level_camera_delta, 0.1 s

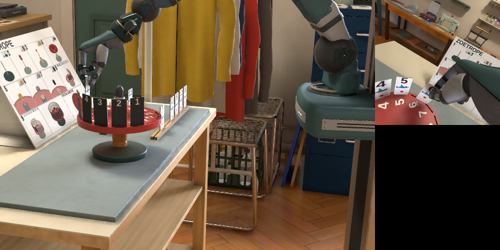R -242 349 1560, -13 95 -27, -97 -7 22, 0, tips 15 41 125, 16 55 126, 6 44 69. Camera 541, 1 28 96, 100 -2 0

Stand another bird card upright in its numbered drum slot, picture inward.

R484502487499500502500t500504499i500496499m500500500
